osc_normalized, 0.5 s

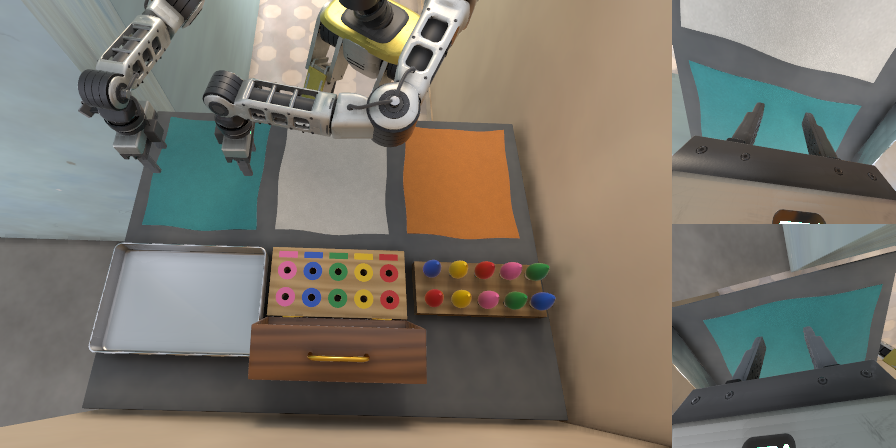R 582 -157 850, 0 0 -100, -82 -57 0, 54. L 465 12 851, 0 0 -100, 82 57 0, 54. Base. Camera 714 417 1561, -31 -20 -93, -59 81 2

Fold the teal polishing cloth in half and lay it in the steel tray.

[0.002, -0.066, -0.257, 0.001, -0.001, -0.014, 0.02, 0.005, -0.061, -0.260, -0.001, 0.000, -0.013, 0.02, 0.000, 0.000, 0.000]
